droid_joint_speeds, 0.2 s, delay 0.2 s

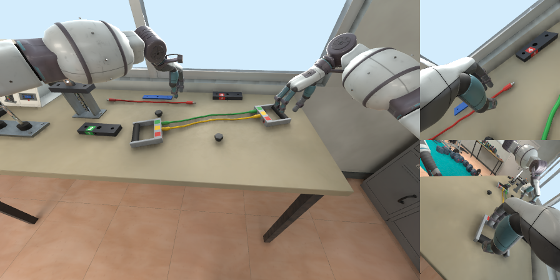R joints 106 48 -55 65 114 -98 -82, 813 -360 67, -2 12 -99, -19 97 12, 50, tips 21 22 153, 30 93 155, 6 94 154. L joints 131 36 -97 81 71 -57 41, 954 131 79, 0 -1 -100, -98 20 0, 34, tips 22 -31 153, 30 -85 155, 5 -86 155. Torso joints 287. Base. Camera 257 -3 438, 71 -2 -71, -3 -100 0

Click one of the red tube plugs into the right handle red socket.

[0.02, 0.00, 0.00, -0.01, 0.00, -0.01, 0.00, 0.58, 0.000, 0.000, 0.000, 0.000, 0.000, 0.000, 0.000, 0.000, 0.000, 0.01, -0.06, 0.00, -0.07, -0.01, -0.03, 0.05, 0.71, 0.000, 0.000, 0.000, 0.000, 0.000, 0.000, 0.000, 0.000, 0.000, -0.009, 0.000, 0.000, 0.00]
